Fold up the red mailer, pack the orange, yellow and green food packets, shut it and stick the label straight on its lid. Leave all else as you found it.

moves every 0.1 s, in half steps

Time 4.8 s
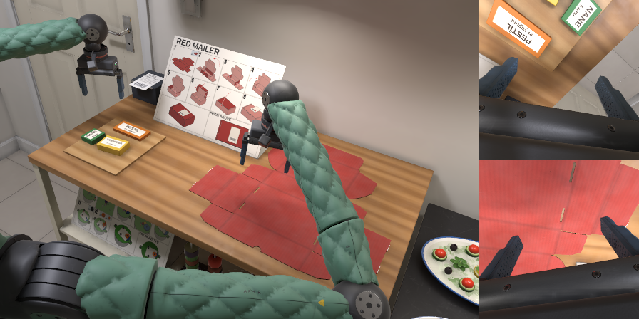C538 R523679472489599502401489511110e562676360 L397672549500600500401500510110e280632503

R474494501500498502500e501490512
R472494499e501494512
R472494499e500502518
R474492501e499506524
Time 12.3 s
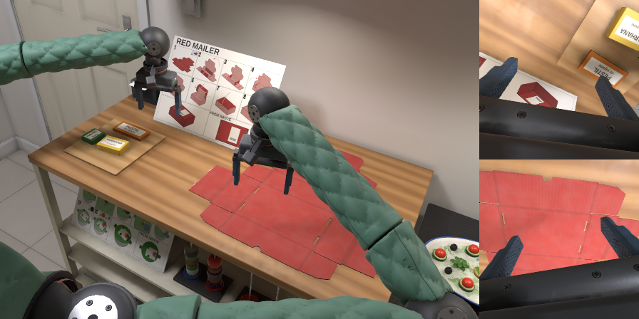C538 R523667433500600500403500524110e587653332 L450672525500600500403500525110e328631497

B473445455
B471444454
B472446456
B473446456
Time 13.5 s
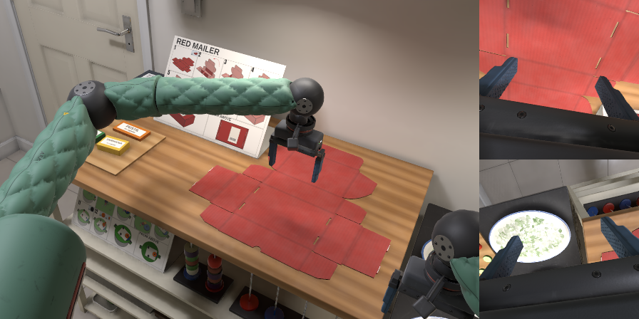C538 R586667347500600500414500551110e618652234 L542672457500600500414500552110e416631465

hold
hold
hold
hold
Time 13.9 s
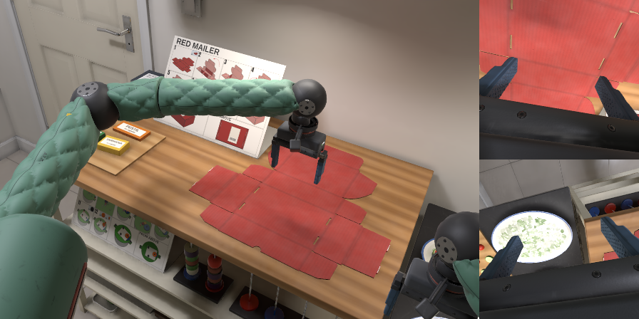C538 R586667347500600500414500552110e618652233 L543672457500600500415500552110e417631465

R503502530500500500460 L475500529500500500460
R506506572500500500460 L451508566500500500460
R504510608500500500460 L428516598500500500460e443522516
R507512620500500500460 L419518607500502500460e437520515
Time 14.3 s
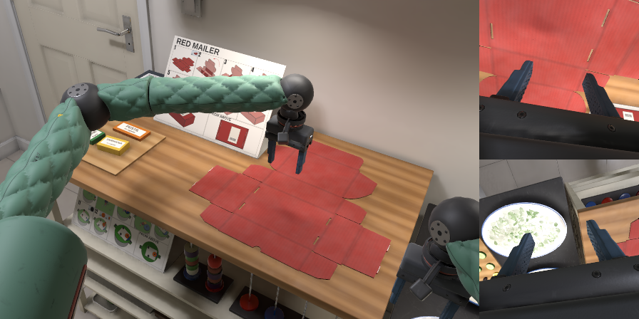C538 R587669360499600500414500552070e622651245 L535674468500600500415500552070e409634467

R509512624500502498460 L415514610500502500460e439524515
R511512623502502498460 L417516608500500500460e443526512
R511512623502500500460 L421532603502500500468e445530510
R511512621502500500471 L430552594e457536509
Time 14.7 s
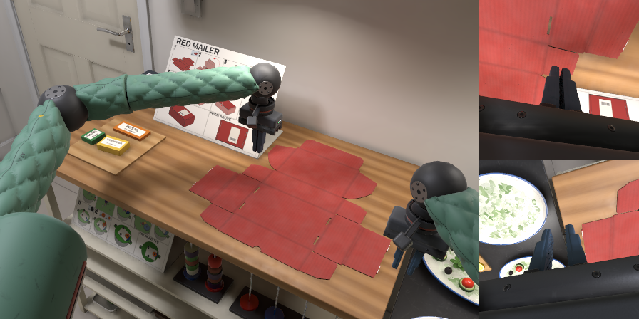C538 R590672385499600500415500552008e624648269 L518679491500600500415500553000e394638470

R509512624 L447572568
R510514628e492492626 L465586544
R512514625 L482580520500502500500
R511510623502502498500 L494554505
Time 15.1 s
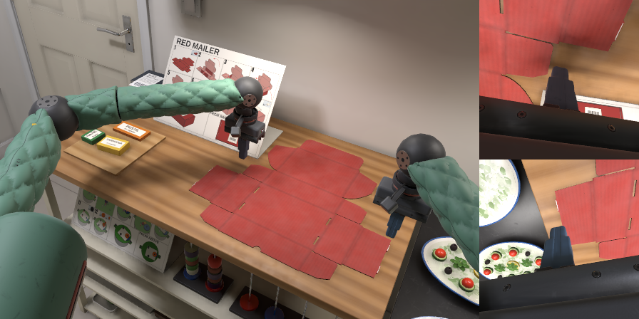C538 R592675412499600499415500552000e623647292 L510696502500600500415500553000e387646471

R511512621 L498524498
R509516622e471504622 L498506496
R509536616e470510610
R509554600
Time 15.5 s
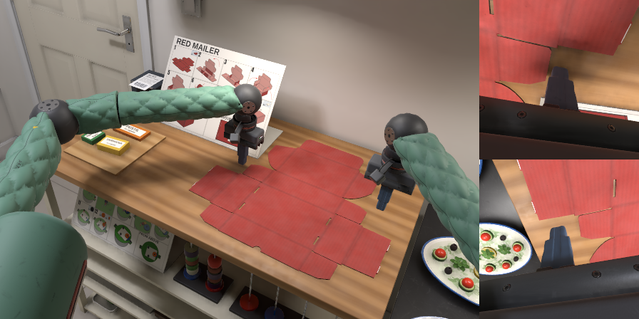C538 R595680437500600499415500553000e618647315 L510700502500600500416500554000e387648471

R507574568
R504580538502502500500
R502570516
R498546504e496522515
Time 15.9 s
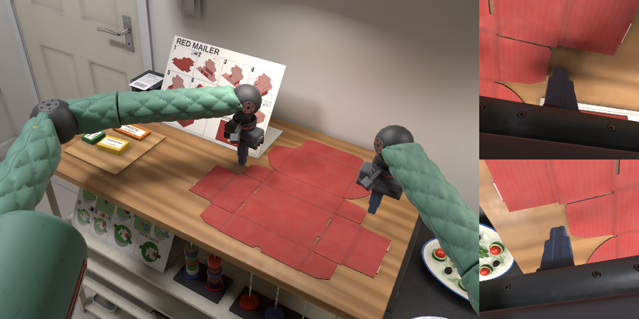C538 R596697448499600500416500554000e616654323 L510700502500600500416500554000e387648471

R498522498e496512515
hold
hold
hold
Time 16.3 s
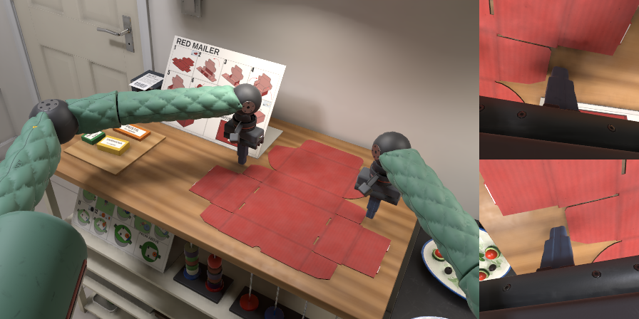C538 R596700448500600500416500554000e616655323 L510699502500600500416500553000e386648471

hold
hold
R500496496 L500496498
R502496496 L500494496
hold
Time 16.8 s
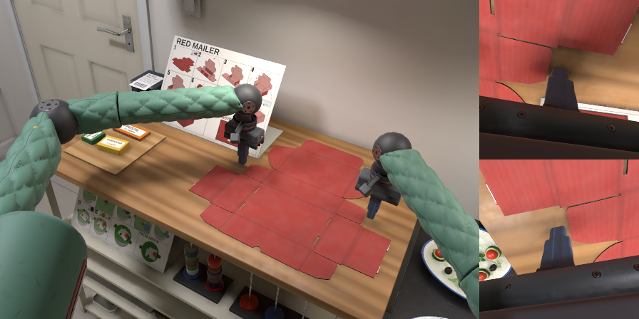C538 R596700447500600500416500554000e616655322 L510699502500600500416500554000e387648471

hold
hold
R496512500 L498512498
R496524500 L500524498
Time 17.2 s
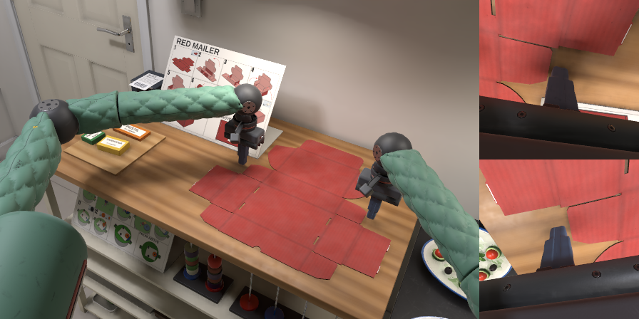C538 R596700448500600500416500554000e616655322 L510700501500600500416500554000e387648472

R496528500 L500528498
R496518500 L500518498
L498508498
R496504498
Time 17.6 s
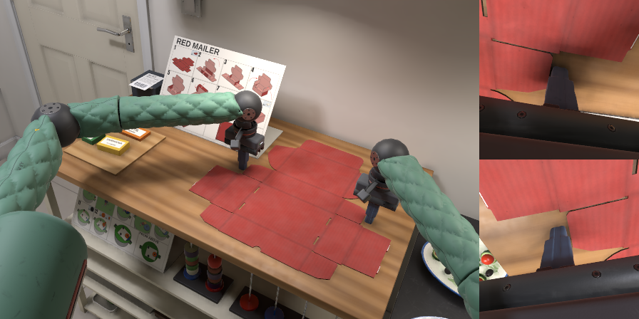C538 R596705448500600500416500554000e616657322 L511704501500600500416500554000e387651472

hold
hold
R488502503 L506498495e522502500
R483500508 L513496491e526502499
R483494510 L511492491e524502499
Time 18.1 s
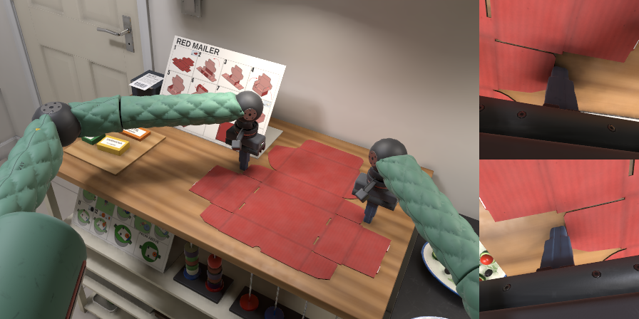C538 R595705448500600500416500554000e616657323 L512704501500600500416500554000e388650472

R489488505 L506484495
R489478505 L505476493500500498500
R486468504 L507468489
R485464506 L511466487
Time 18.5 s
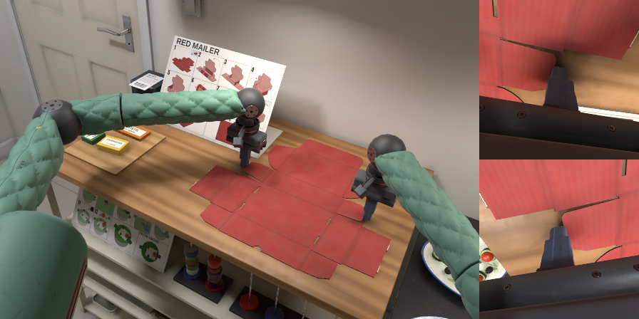C538 R594702449501600500416501554000e615656324 L512701501499600501415499553000e388648471

R483466506 L513466489
R481470508 L517470488
R483474508 L515474488
R498492500e495498511 L498494498
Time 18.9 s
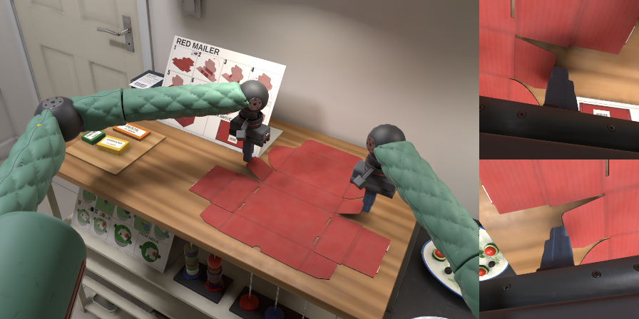C538 R592695450501600500416501554000e614653326 L514694499499600501415499553000e391645471

R513516491e502508496 L483518508
R517538488e504524496 L479540510e492524503
R509546491 L487546505
R502530496 L494532501
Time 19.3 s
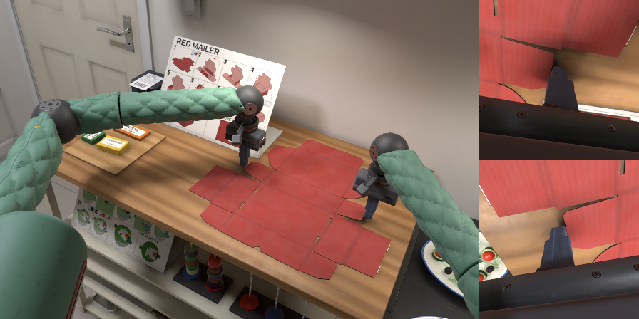C538 R595702449500600500416500554000e616656323 L511701501500600500415500553000e388648471

hold
R498496498
hold
hold
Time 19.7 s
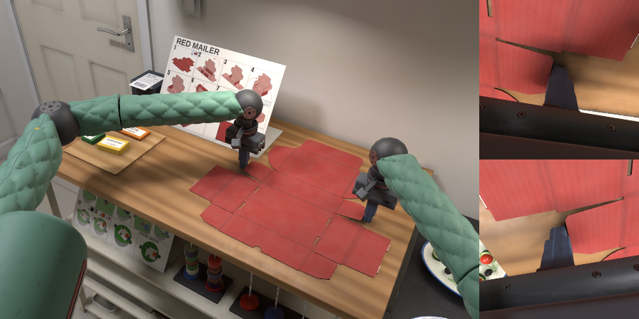C538 R595704448500600500416500554000e616656323 L511703501500600500415500553000e387649472

hold
hold
R498496500
R498496500
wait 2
R492498503 L504498496495500494500
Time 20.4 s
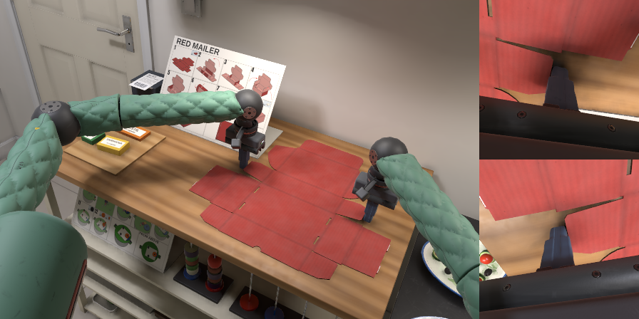C538 R595704449500600500416500554000e616656323 L511703501500600500415500553000e387649472

R489500505502500502500 L509500493493500489500
R489494505 L507496493495500490500
R490486503 L505488493
R488478503502498504500 L507480491
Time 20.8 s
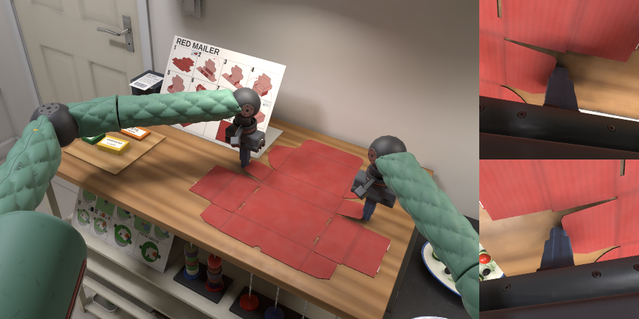C538 R594703449499600501416499554000e615656324 L512702500505600497416506553000e386651472

R489476505505500510500 L509476491498500498500
R485474508510500515500 L513474489495500490500
R481472510512500519500 L517472486490500485500
R475470513515500523500 L520474484488500479500
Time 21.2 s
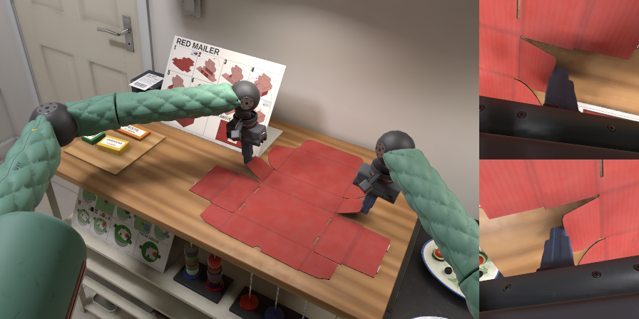C538 R592697451488599507416486553000e616657323 L515696499512599493416514553000e386650472

R470474517515500525500 L526476481485500475500e502522502
R464480520515500523500 L532482478485500475500
R460482522514500521500e495522513 L536482476486500479500
R458482523510500515500e491512525 L537482472490500485500
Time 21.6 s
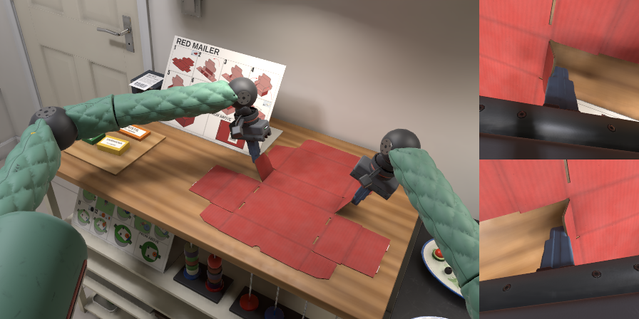C538 R585693455473595517420468551000e616661322 L522693495526595483420531551000e385654472

R456486525505500510500e487510532 L539484470495500490500
R453492527505500508500e486516538 L541492469495500490500
R453498527507500509500e486518536 L543498471493500491500
R456506525 L541508471495500492500
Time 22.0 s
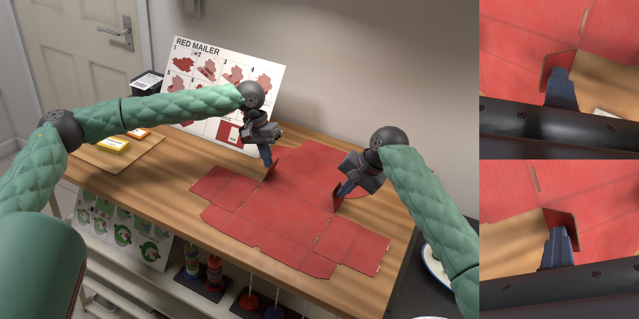C538 R576693461467592520422462549000e615662326 L531692489532592479422538549000e389656472

R458514525 L539512474
R462524520 L532524476
R468530518 L528532479
R479530510 L519532486
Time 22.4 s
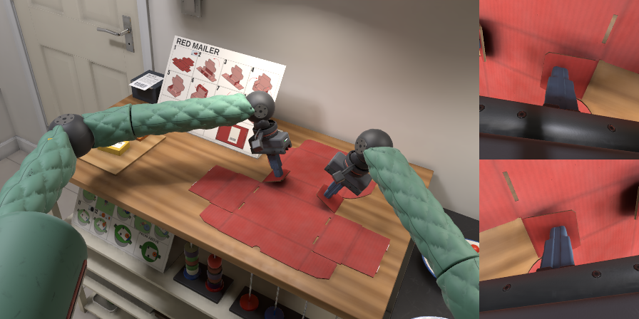C538 R569698465467592521422461549000e613665331 L538698484533592479422539549000e395659472

R487526505 L509524493
R492518503 L504516496
R494510501 L502512496
R496504500
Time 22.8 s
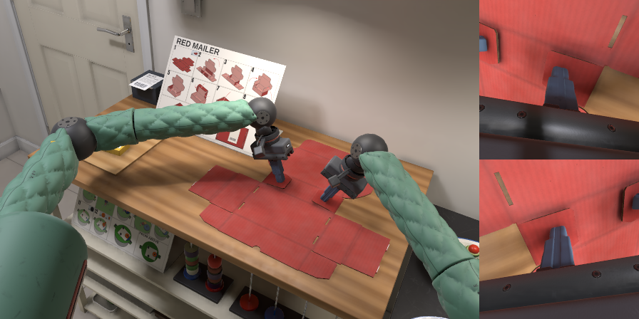C538 R568702466467592521422461549000e612667332 L539701484533592480422539549000e396661472

R496500498 L498498498
R498478498500500502500e495494513 L498476500e516492500
R504454496 L492452503e512478499
R524438481 L471436515
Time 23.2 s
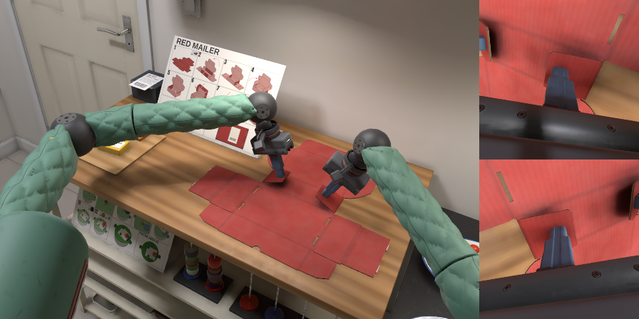C538 R568696466467592521422461549000e612665332 L538696485533592479422539549000e396658472

R544444463498500496500 L446444526502500502500
R564460439490500481500e511466475 L415460533510500517500
R567480416478500466500e511452471 L394480526522500534500
R535494394473500457500 L388494488527500543500
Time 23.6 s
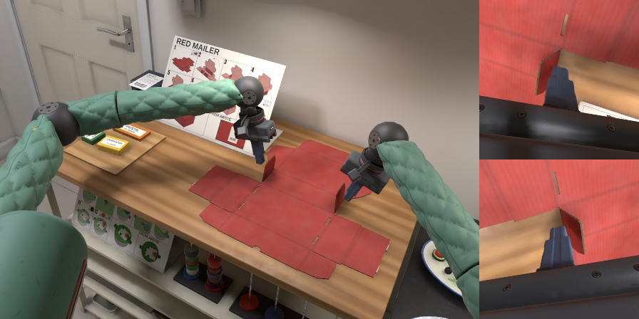C538 R581690452482598512418478552000e616657324 L520689490519598489417522552000e387650472

R501502379471500457500 L390502450527500545500
R472502374481500470500 L395504421520500532500e455468495
R460504376490500485500 L402506412510500515500
R456508374e522506423 L403508408
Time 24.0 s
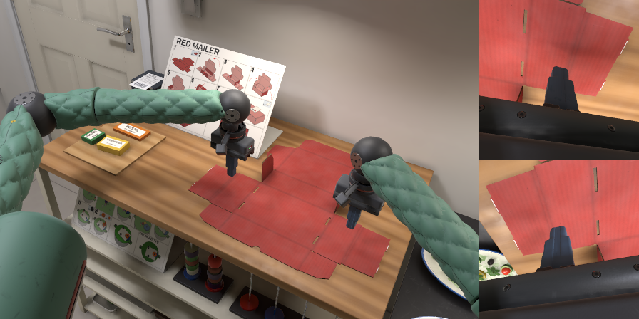C538 R576691426500600501415500553000e620652311 L499691474501600501415500553000e375643470

R454512374e520512421 L405510406
R460516390e516516428 L416514417
R466524407e512518440 L428524429
R475534436e506518463 L451534453
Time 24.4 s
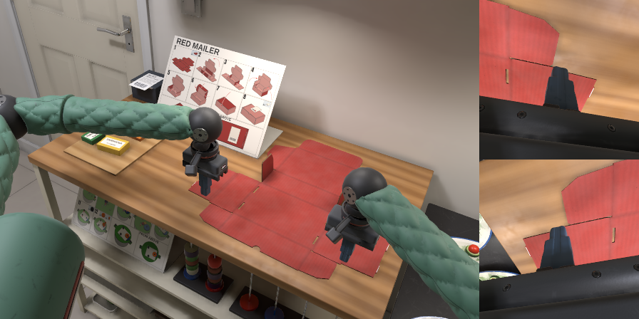C538 R569695405501600501415500553000e623653294 L483695458500600501415500553000e359644468

R484536466 L473534473
R493522489 L491522489
R498506496
hold
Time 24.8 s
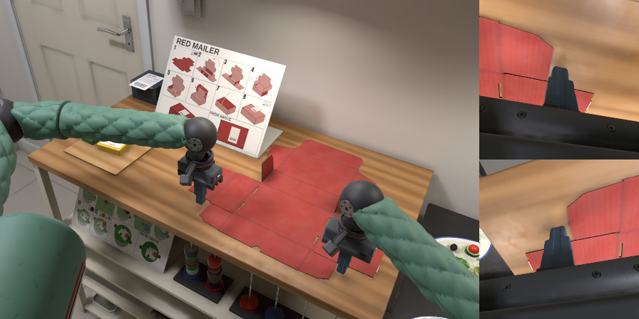C538 R568700402500600500415500553000e624656290 L481699456500600500415500553000e356647468

hold
hold
hold
L498500500
hold
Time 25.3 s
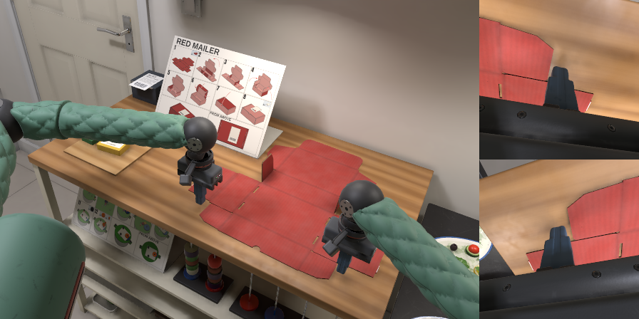C538 R567699402500600500415500553000e624655290 L481699456500600500415500553000e356647468

hold
hold
R496512500 L496512498
R494526501 L496526498
R494528501 L498528498
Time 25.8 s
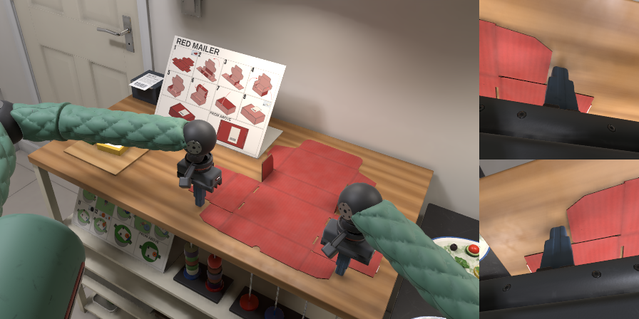C538 R567702402500600500415500553000e624657290 L481702456500600500415500553000e355649468

R496520500 L500518498
R496508500 L500508496
L500500496
R488502503 L507500493
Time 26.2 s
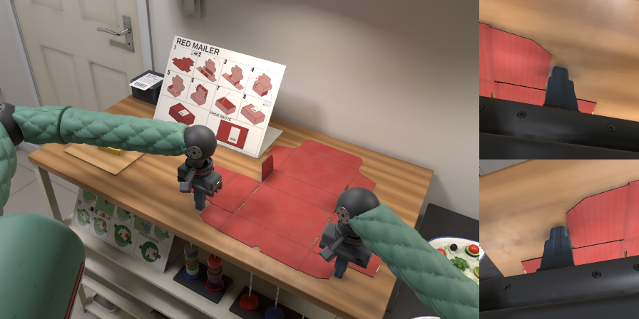C538 R567704403500600500415500553000e624658291 L481704456500600500415500553000e356650468

R483500508 L513498491
R485496508 L511492491
R490490505 L506486495e514494502
R489478505 L505476493e510486501
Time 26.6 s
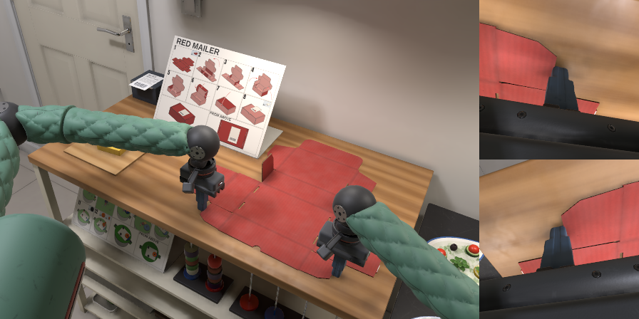C538 R566704404501600499415501553000e624657293 L482704455499600500415499553000e358649468

R486470504 L507470491e510488501
R484466504 L511466489
R485466508 L513466489
R483466510e495486525 L515468488
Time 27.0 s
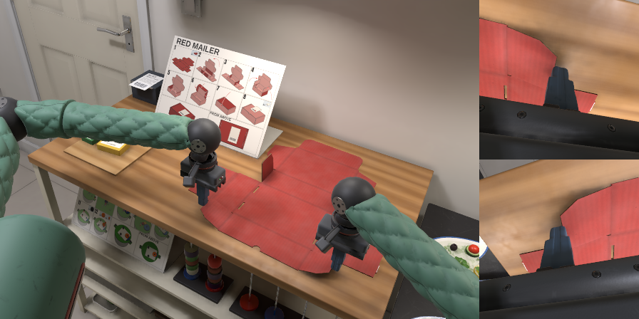C538 R564698404501600500415501553000e623655294 L483698455499600501415499553000e359645468

R485474508e496490521 L513474489
R500492498e500502502 L498494498
R515516488e502512486 L483516510
R517538488 L479540512
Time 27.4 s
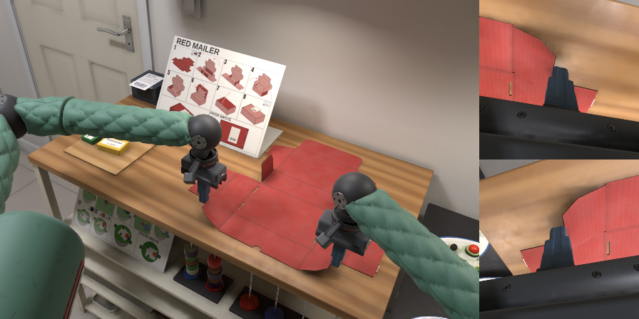C538 R565697404501600500415501553000e623654294 L483697455499600500415499553000e358645468

R509544493 L487546505
R502532496 L494532501
hold
hold
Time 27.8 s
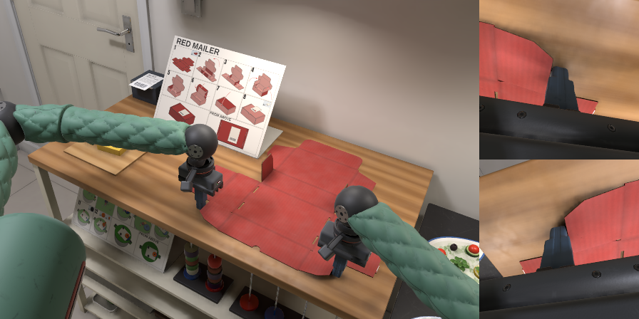C538 R566704403500600500415500553000e624657291 L482704456500600500415500553000e356649468

hold
hold
R494500503500500502500 L504500496
R489500505 L507500493500500498500
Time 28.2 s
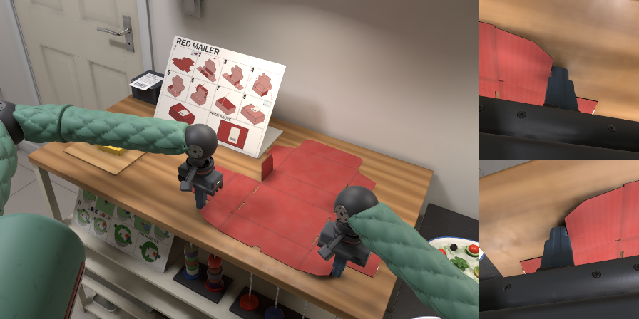C538 R566704403500600500415499553000e624657292 L482703455500600500415500553000e356649468

R490494505502500502500 L507494493
R490486503502500502500 L504486496498500496500
R490478503502500504500 L505480493495500494500
R489474505505500508500 L507476493495500490500
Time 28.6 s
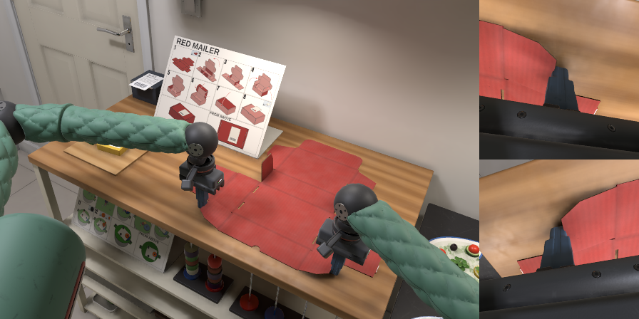C538 R564702404498600501415498553000e624657292 L483701455502600499415502553000e356649468

R485472508509500513500 L511474491493500487500
R481470510512500519500 L515472488488500481500
R477472513515500523500 L520472484485500477500
R471472515517500524500 L524472481485500475500
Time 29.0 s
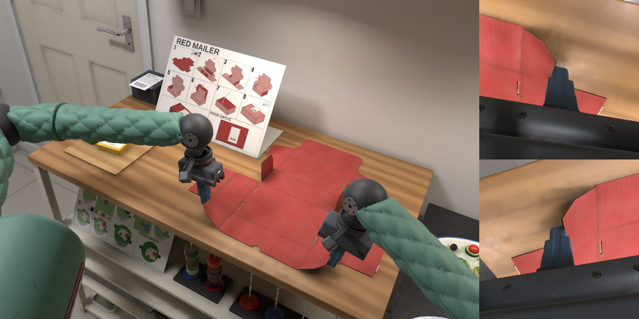C538 R562697406486599509417484553000e624658289 L486696453514599491416516552000e353650468

R466478520515500523500 L530478479485500477500e496514500
R462480522512500521500e499510510 L536482476486500479500e506516503
R458482525510500515500 L539484474490500485500
R456486525507500509500 L541488471495500490500
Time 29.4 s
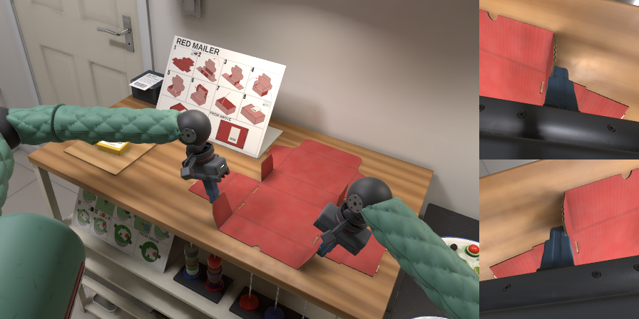C538 R554693410472595517420467550000e624660289 L493692449527595483420532550000e353653468

R453492527507500507500 L543492469495500490500
R453496527507500509500 L543496469493500491500
R454506525505500508500 L541506471495500492500
R456516525 L539516472e545512509
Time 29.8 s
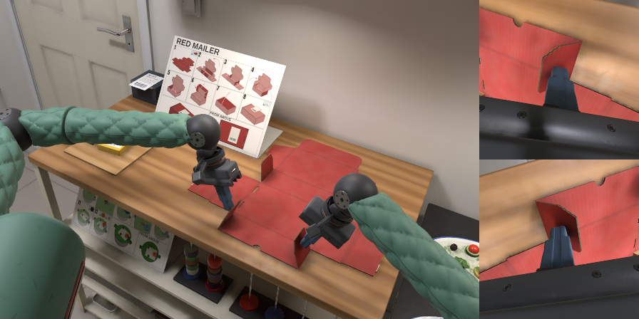C538 R545693416467592521422461549000e623662296 L502692443533592479422539549000e360655470

R464526522 L534528476e541510508
R470530517 L526532481
R477534511 L519532486
R487524505e498510514 L509524493
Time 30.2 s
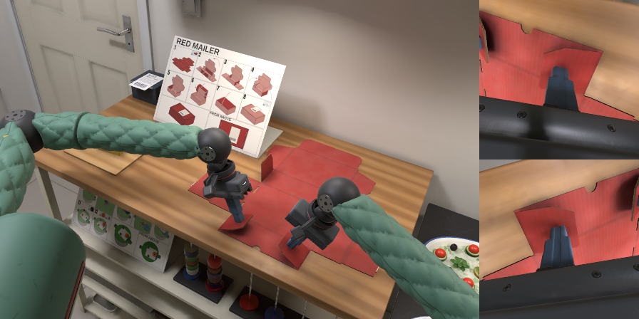C538 R539699420467592521422461549000e622664302 L509699439533592479422539549000e366656471

R492518501 L504518496
R494510501 L502512496
hold
R496500500 L500498498
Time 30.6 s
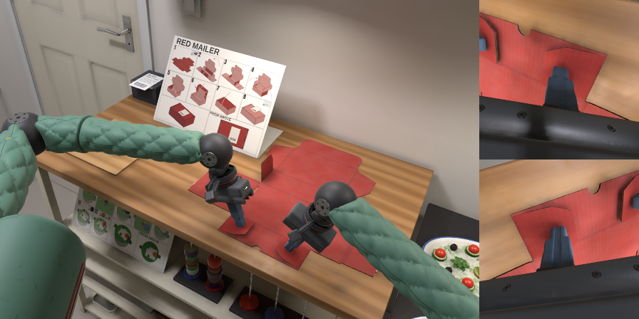C538 R538702420467592521422461549000e622664302 L509701438533592479422539549000e367658471

R498478498 L498476498
R504454496 L492452503
R524440483 L471438515e481478496
R543444469502500498500 L453442527502502500500e459476492
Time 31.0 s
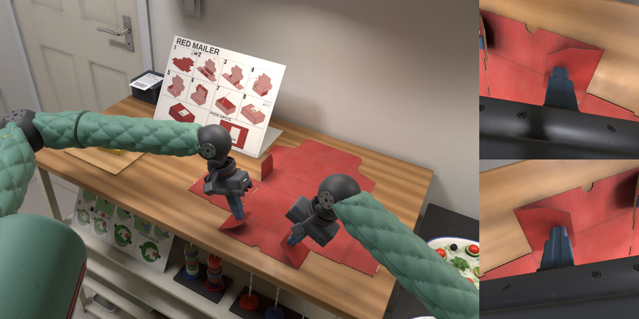C538 R540695419467592521422461549000e622662301 L507694440533592479422539549000e365655470

R548458459510504483500 L449444532508516501500e469482493
R540480457520508466500 L461450528517536504500e492482497
R533484452527510453500 L475448533525558507500
R524486447529510451534 L488456538533572508540
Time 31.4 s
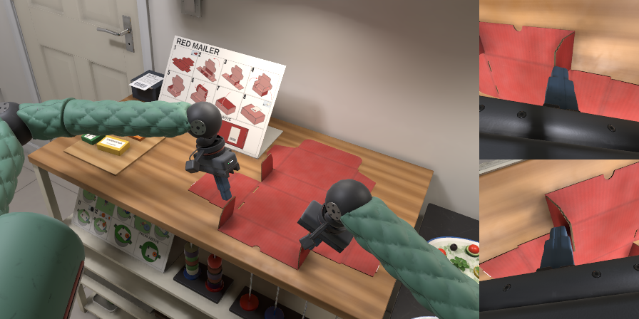C538 R549689410488593534417472548000e624657288 L499684446526595482435531570000e361649469

R501478450529510451500 L505462542537578508540
R477478454529510451500 L517470544537580508540e559476506
R461484472525510455500 L529478545537580508540e565476505
R459494488522508461500 L535486544539580508540e563476503
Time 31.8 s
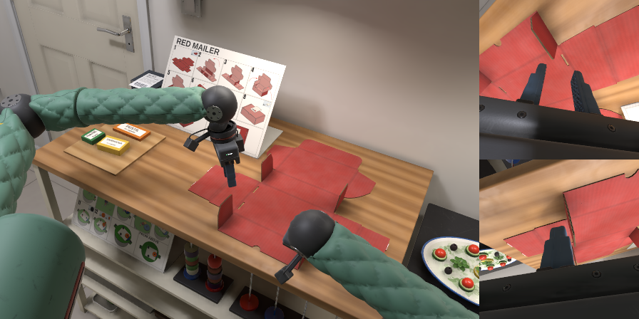C538 R547686402521583552414491550000e624652286 L502677456514599496484506599044e370644470

R466500506517506470500 L539490542539580508540
R477502511512504479500 L539490540537578508500
R487502507507502489500 L534490535533570508500
L527490527527556507500
